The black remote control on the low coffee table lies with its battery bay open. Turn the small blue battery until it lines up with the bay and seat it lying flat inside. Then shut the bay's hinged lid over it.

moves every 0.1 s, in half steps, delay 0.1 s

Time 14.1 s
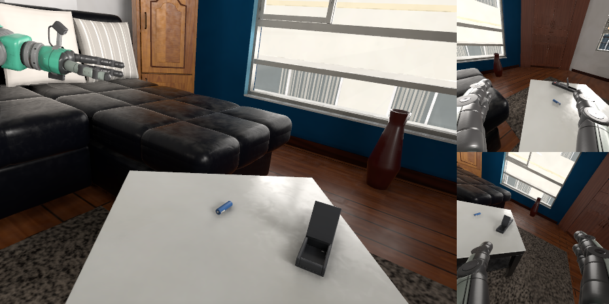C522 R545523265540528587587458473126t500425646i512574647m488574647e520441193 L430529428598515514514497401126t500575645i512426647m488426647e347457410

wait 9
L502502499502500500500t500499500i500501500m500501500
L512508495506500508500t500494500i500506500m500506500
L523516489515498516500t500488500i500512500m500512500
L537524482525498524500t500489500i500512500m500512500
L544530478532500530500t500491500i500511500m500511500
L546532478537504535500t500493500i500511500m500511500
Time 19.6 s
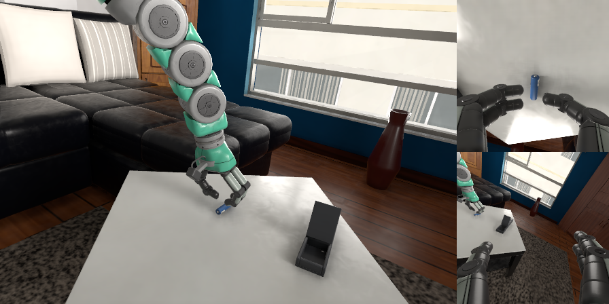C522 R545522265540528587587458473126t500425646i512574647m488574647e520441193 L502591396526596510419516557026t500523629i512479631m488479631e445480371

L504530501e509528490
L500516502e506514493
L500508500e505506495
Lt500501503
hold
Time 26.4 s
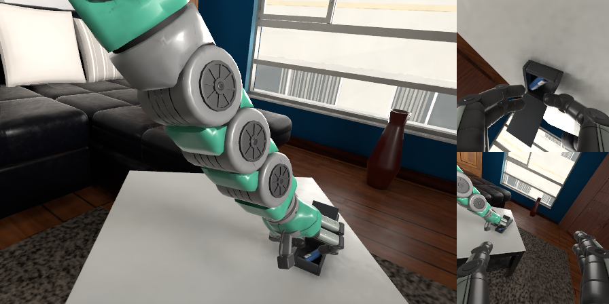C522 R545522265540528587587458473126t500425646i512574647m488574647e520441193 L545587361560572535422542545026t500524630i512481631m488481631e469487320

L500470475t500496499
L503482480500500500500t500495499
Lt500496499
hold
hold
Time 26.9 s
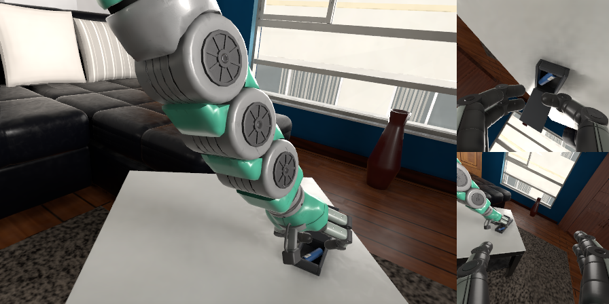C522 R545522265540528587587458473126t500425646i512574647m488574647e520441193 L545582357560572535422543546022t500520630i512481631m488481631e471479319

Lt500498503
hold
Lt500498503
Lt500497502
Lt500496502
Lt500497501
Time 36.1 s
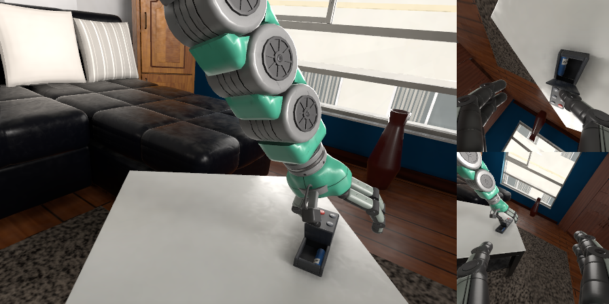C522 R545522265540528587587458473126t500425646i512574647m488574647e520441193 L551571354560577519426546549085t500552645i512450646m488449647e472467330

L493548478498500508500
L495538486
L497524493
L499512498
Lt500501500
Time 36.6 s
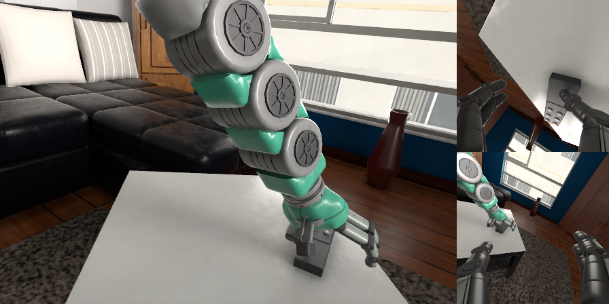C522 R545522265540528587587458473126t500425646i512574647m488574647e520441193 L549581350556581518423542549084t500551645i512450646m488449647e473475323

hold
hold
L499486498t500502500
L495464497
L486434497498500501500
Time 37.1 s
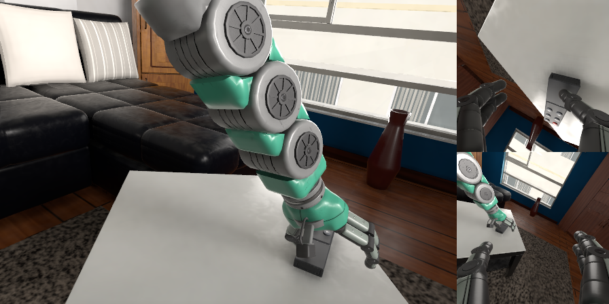C522 R545522265540528587587458473126t500425646i512574647m488574647e520441193 L549580349556581518423542549085t500551645i512450646m488449647e473474323

L475416494497500505500
L459412490494500509500
L455418489496500509500
L461436491496500507500
L469460491
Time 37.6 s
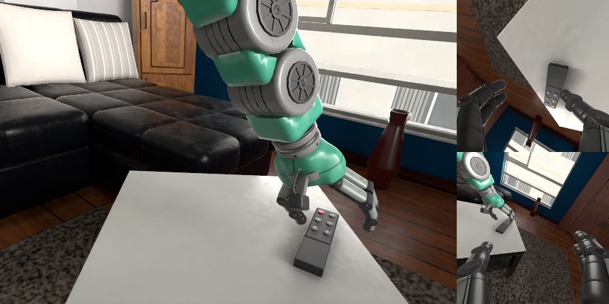C522 R545522265540528587587458473126t500425646i512574647m488574647e520441193 L540559346553583516422540548086t500552645i512450646m488449647e471446326

L484478498499500504500
hold
L498498500
R500500500
hold
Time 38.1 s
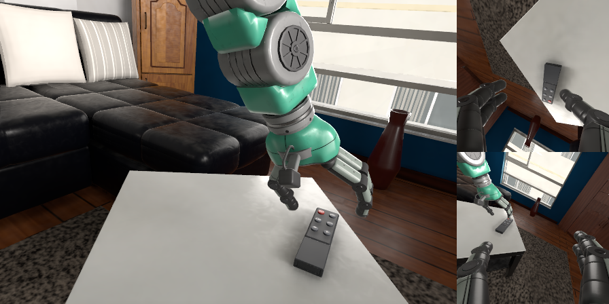C522 R545522265540528587587458473126t500425646i512574647m488574647e520441193 L537555345551584516421539548086t500552645i512450646m488449647e471442326

L500500502
hold
hold
hold
hold
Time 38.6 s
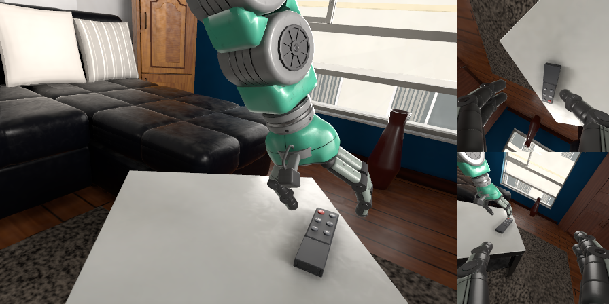C522 R545522265540528587587458473126t500425646i512574647m488574647e520441193 L537555346551585516421539548086t500552645i512450646m488449647e471442326

hold
hold
hold
hold
hold
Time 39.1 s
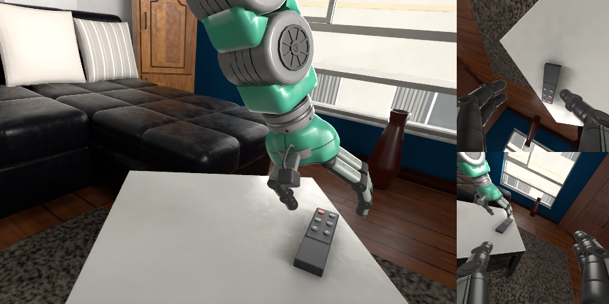C522 R545522265540528587587458473126t500425646i512574647m488574647e520441193 L537555346551585516421539548086t500552645i512450646m488449647e471442326

done
